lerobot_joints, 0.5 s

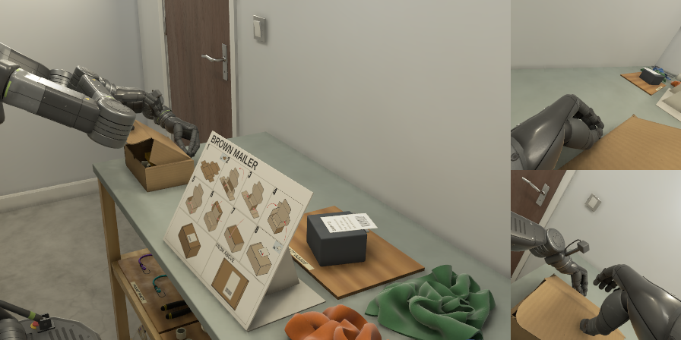R joints 62 25 -83 120 6 -93 83, 461 -20 1008, 37 1 -93, 93 4 37, 66, tips 15 4 125, 21 85 125, 4 85 125, -12 85 122, -27 84 109. L joints 52 9 -52 41 103 -44 -10, 590 -41 883, -28 -74 -61, -94 35 0, 0, tips 15 -42 123, 22 -51 126, 4 -50 125, -13 -51 122, -28 -53 109. Torso joints 377. Base. Camera -54 -1701 1571, 43 81 -39, 88 -47 -1
{"right_j1.pos": 62.2, "right_j2.pos": 24.9, "right_j3.pos": -83.0, "right_j4.pos": 119.9, "right_j5.pos": 6.2, "right_j6.pos": -93.4, "right_j7.pos": 82.8, "right_grip.pos": 68, "right_thumb_x.pos": 15.4, "right_thumb_y.pos": 4.1, "right_thumb_z.pos": 124.6, "right_index_x.pos": 21.1, "right_index_y.pos": 84.7, "right_index_z.pos": 125.3, "right_middle_x.pos": 4.0, "right_middle_y.pos": 84.7, "right_middle_z.pos": 125.3, "right_ring_x.pos": -12.4, "right_ring_y.pos": 85.4, "right_ring_z.pos": 121.6, "right_little_x.pos": -27.2, "right_little_y.pos": 83.7, "right_little_z.pos": 109.2, "left_j1.pos": 51.9, "left_j2.pos": 8.6, "left_j3.pos": -52.5, "left_j4.pos": 40.8, "left_j5.pos": 103.1, "left_j6.pos": -43.6, "left_j7.pos": -10.2, "left_grip.pos": 0, "left_thumb_x.pos": 14.6, "left_thumb_y.pos": -42.0, "left_thumb_z.pos": 123.2, "left_index_x.pos": 21.8, "left_index_y.pos": -51.4, "left_index_z.pos": 125.7, "left_middle_x.pos": 4.4, "left_middle_y.pos": -49.7, "left_middle_z.pos": 125.3, "left_ring_x.pos": -12.7, "left_ring_y.pos": -51.1, "left_ring_z.pos": 121.8, "left_little_x.pos": -27.6, "left_little_y.pos": -53.1, "left_little_z.pos": 109.4, "t1.pos": 376.9, "forward.pos": 0.0, "left.pos": 0.0, "turn_left.pos": 0.0}

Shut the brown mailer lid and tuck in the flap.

{"right_j1.pos": 58.9, "right_j2.pos": 25.3, "right_j3.pos": -85.7, "right_j4.pos": 116.7, "right_j5.pos": 0.3, "right_j6.pos": -89.3, "right_j7.pos": 84.8, "right_grip.pos": 15, "right_thumb_x.pos": 17.6, "right_thumb_y.pos": 40.5, "right_thumb_z.pos": 119.0, "right_index_x.pos": 20.1, "right_index_y.pos": 63.6, "right_index_z.pos": 122.8, "right_middle_x.pos": 4.0, "right_middle_y.pos": 71.4, "right_middle_z.pos": 123.2, "right_ring_x.pos": -12.4, "right_ring_y.pos": 82.1, "right_ring_z.pos": 121.6, "right_little_x.pos": -27.4, "right_little_y.pos": 83.9, "right_little_z.pos": 109.1, "left_j1.pos": 51.9, "left_j2.pos": 8.5, "left_j3.pos": -52.4, "left_j4.pos": 40.7, "left_j5.pos": 103.1, "left_j6.pos": -43.7, "left_j7.pos": -10.3, "left_grip.pos": 0, "left_thumb_x.pos": 14.8, "left_thumb_y.pos": -43.7, "left_thumb_z.pos": 123.1, "left_index_x.pos": 21.2, "left_index_y.pos": -48.9, "left_index_z.pos": 124.9, "left_middle_x.pos": 4.4, "left_middle_y.pos": -48.9, "left_middle_z.pos": 124.2, "left_ring_x.pos": -12.7, "left_ring_y.pos": -51.3, "left_ring_z.pos": 121.8, "left_little_x.pos": -27.6, "left_little_y.pos": -53.4, "left_little_z.pos": 109.4, "t1.pos": 376.8, "forward.pos": 0.0, "left.pos": 0.0, "turn_left.pos": 0.0}
